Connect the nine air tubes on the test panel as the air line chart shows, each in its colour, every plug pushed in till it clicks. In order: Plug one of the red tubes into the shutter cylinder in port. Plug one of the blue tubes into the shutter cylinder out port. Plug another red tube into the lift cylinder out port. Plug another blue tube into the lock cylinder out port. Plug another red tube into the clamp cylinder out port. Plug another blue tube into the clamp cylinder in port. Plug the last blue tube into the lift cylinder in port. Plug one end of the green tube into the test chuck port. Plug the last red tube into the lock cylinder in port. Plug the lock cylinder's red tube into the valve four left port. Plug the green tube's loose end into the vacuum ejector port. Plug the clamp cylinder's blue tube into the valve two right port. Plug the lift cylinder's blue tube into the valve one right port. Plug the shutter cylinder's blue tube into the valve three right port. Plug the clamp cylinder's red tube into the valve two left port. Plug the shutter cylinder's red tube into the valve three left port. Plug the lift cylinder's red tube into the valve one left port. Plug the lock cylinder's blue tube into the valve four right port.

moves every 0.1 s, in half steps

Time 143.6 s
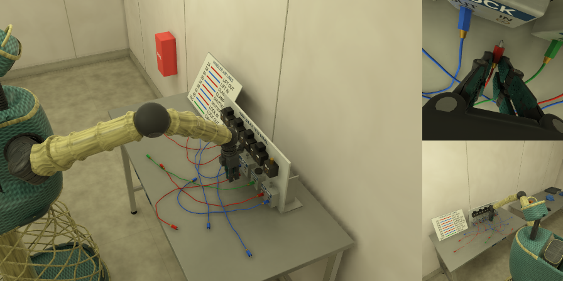C538 R522831607511599505542500409013e451701533

R510498518501502502500
R514498519e507516508
R515500514
R513500508
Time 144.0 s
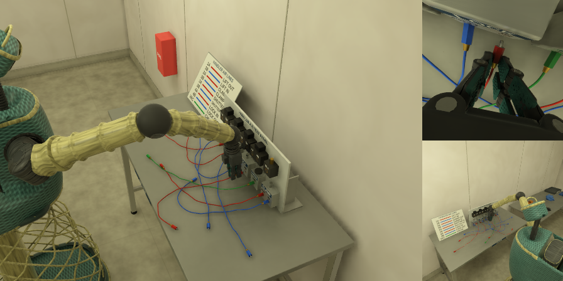C538 R525831611510599505541500409013e452704535

R513498507501500497500
R510496505
R508494506
R510492505
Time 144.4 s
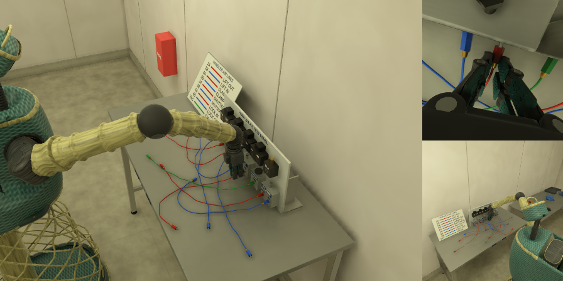C538 R527830611510599505541500409014e453705537

R513492507
R515492508
R518492509
R517494507
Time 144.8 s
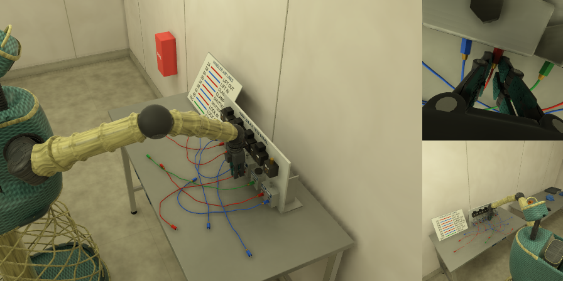C538 R529830612510599505541500409014e453706537

hold
R505496503
R497498499
hold
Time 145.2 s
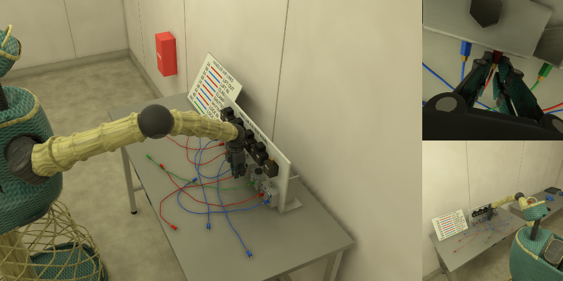C538 R529830612510599505541500409014e453706537

R496498499
hold
hold
R498498501
hold
hold
hold
R498498501
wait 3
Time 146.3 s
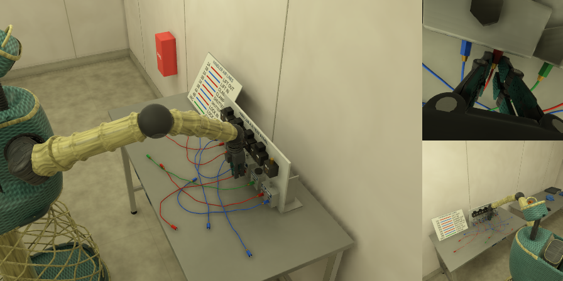C538 R529830612511599505541500409013e453705537

R498498501500500500515
hold
hold
hold
